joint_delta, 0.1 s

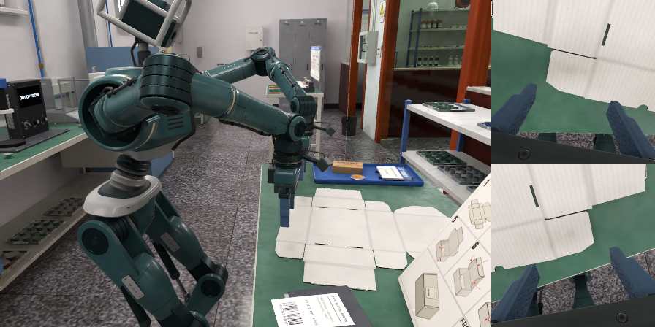R joints 115 44 -127 105 -75 66 -124, 451 -211 105, 0 4 -100, -5 -100 -4, 82. L joints 112 24 -124 96 110 -63 58, 471 103 101, 0 -4 -100, -5 -100 4, 82. Torso joints 361. Base. Camera 509 -1020 478, -18 94 -30, 98 18 -2

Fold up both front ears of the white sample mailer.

R494495503484501499491500 L500500500503499500502500 B500500500
